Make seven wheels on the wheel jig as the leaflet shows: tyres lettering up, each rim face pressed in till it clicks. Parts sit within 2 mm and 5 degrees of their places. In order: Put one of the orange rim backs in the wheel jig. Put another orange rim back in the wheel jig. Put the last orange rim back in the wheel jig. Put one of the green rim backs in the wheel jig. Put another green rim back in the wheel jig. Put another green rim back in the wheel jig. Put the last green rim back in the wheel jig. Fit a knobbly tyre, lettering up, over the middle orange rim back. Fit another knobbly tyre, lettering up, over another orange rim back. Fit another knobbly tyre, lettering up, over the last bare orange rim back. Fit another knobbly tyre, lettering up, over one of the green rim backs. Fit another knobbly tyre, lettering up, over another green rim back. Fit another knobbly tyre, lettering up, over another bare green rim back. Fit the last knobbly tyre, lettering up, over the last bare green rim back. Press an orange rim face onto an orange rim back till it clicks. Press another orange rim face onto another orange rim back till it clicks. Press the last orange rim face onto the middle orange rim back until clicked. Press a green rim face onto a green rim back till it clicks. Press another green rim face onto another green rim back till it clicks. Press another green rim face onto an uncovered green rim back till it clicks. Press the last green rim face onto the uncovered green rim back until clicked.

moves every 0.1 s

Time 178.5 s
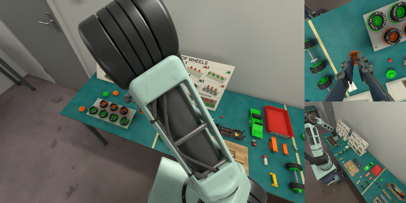C556 R486660345500600500411500545012e494525286

B500532500
B501531500
B501530500
B500528500
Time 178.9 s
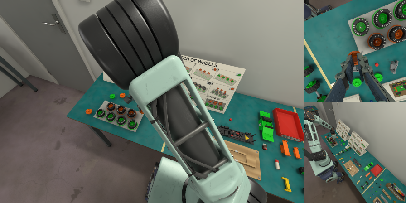C556 R486660345500600500411500545012e494525286

B500526500
B500524500
B500523500
B500520500
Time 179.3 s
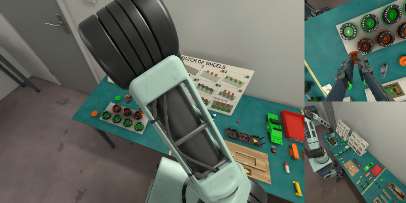C556 R486660345500600500411500545012e494525286

B500518500
B500516500
B500514500
B500511500
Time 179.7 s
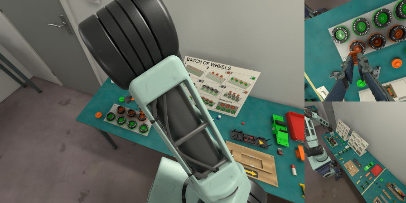C556 R487660345500600500411500545012e494525286

B500508500
B500506500
B500504500
hold
